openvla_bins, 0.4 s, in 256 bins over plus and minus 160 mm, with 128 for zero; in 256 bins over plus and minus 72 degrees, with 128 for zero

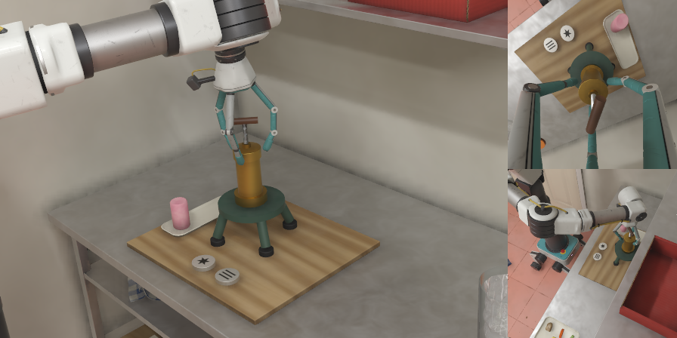R -15 -39 1578, 14 87 48, 29 -50 82, 67, tips 0 -39 200, 34 20 199, -35 20 200. Camera 873, -8 -90 -44

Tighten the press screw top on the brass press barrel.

128 128 128 128 128 128 51 128 141 126 114 120 126 142 120 125
